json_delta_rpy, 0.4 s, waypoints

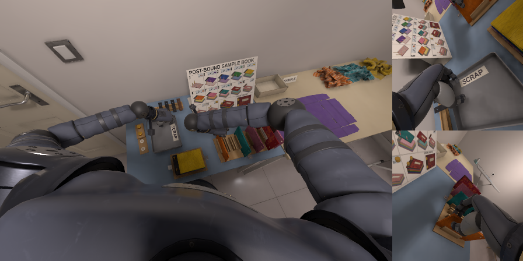R 436 -33 106, 1 -21 -98, 48 -86 19, 17, tips 15 31 124, 23 62 125, 6 63 125, -9 40 66, -21 39 59. L 433 268 80, 6 21 -98, -58 80 14, 19, tips 15 -23 124, 16 -71 125, 7 -43 74, -10 -40 66, -21 -39 60. Base. Head 13 63. Camera 112 15 735, 44 10 -89, 23 -97 0

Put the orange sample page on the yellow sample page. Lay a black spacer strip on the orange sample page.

{"right": {"position": {"x": -0.1, "y": 0.0, "z": -0.1}, "thumb": {"thumb_x": 0.1, "thumb_y": 0.2, "thumb_z": -0.4}, "index": {"index_x": -0.1, "index_y": 0.8, "index_z": 0.0}, "middle": {"middle_x": 0.8, "middle_y": -0.2, "middle_z": -0.1}, "ring": {"ring_x": -0.1, "ring_y": 0.0, "ring_z": -0.5}, "little": {"little_x": 0.4, "little_y": 0.3, "little_z": -0.5}}, "left": {"position": {"x": 132.9, "y": 94.5, "z": -26.9}, "rotation": {"roll": -4.9, "pitch": -3.7, "yaw": -5.5}, "thumb": {"thumb_x": 0.2, "thumb_y": -0.1, "thumb_z": 0.0}, "index": {"index_x": 0.0, "index_y": 0.3, "index_z": 0.0}, "middle": {"middle_x": 0.0, "middle_y": -0.1, "middle_z": -0.5}, "ring": {"ring_x": -0.1, "ring_y": 0.3, "ring_z": -0.8}, "little": {"little_x": 0.2, "little_y": -0.2, "little_z": -0.1}}, "base": {"forward": 0.1, "left": 0.0, "turn_left": 0.0}}
